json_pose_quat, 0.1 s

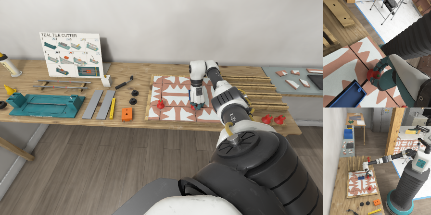R 363 -581 50, 24 -12 -96, -87 42 -27, 21, tips 20 29 124, 23 65 125, 5 65 124, -10 43 55, -22 42 51. Base. Head -40 50. Camera 51 -57 706, 49 -41 -77, -64 -77 0
{"arm": {"position": [0.363, -0.581, 0.050], "rotation": [0.070, -0.525, 0.840, -0.118], "gripper": 0.021, "thumb": [0.020, 0.029, 0.124], "index": [0.023, 0.065, 0.125], "middle": [0.005, 0.065, 0.124], "ring": [-0.010, 0.043, 0.055], "little": [-0.022, 0.042, 0.051]}, "base": [0.000, 0.000, 0.000], "head": [-0.698, 0.871]}

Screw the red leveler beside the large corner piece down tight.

{"arm": {"rotation": [0.076, -0.557, 0.818, -0.118], "gripper": 0.006, "thumb": [0.015, 0.057, 0.113], "index": [0.022, 0.053, 0.120], "middle": [0.006, 0.055, 0.120], "ring": [-0.010, 0.043, 0.056], "little": [-0.021, 0.041, 0.051]}}
